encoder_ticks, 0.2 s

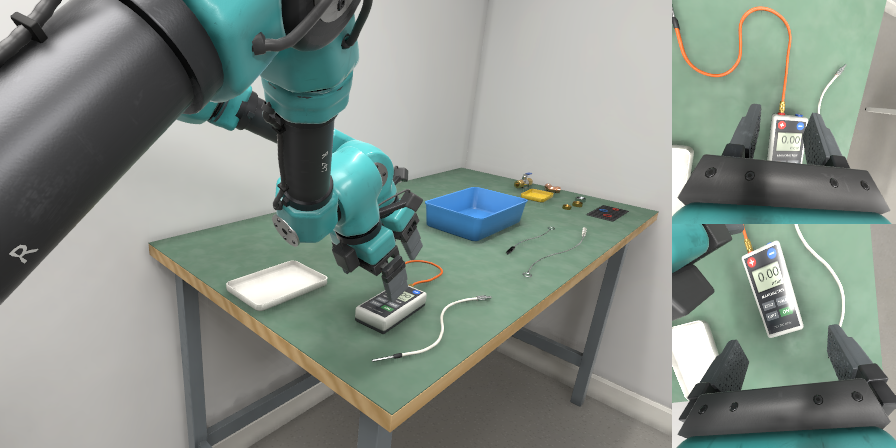R joints -20 49 103 -76 26 91, 725 -14 108, 45 2 -89, -9 -99 -6, 94. L joints -8 63 57 153 -32 25, 866 35 105, 53 -12 -84, 1 -99 15, 52. Camera 181 -432 443, 69 64 -34, 69 -72 5
1824,2610,3215,1183,2343,3078,94,1962,2765,2694,3783,1686,2332,52

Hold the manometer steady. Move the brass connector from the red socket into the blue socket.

1840,2647,3199,1068,2329,3087,94,1963,2820,2610,3799,1649,2328,52
